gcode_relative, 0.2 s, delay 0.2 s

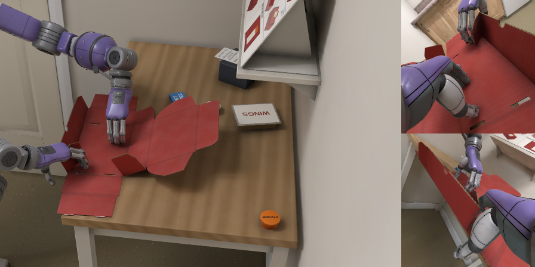R 464 -121 791, 24 21 -95, 70 64 32, 80, tips 15 -1 124, 21 94 126, 4 94 126, -13 95 122. L 565 59 797, 2 0 -100, -5 100 0, 52, tips 15 -16 124, 20 -83 125, 4 -83 125, -12 -85 122. Base. Camera 897 -1270 1892, -5 78 -63, 99 9 4

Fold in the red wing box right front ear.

T1 G91 G1 X8.4 Y-4.7 Z10.0 A1.2 B-1.6 C-0.7 S81.4
T2 G91 G1 X0.0 Y0.0 Z0.0 A0.0 B0.0 C0.0 S57.9
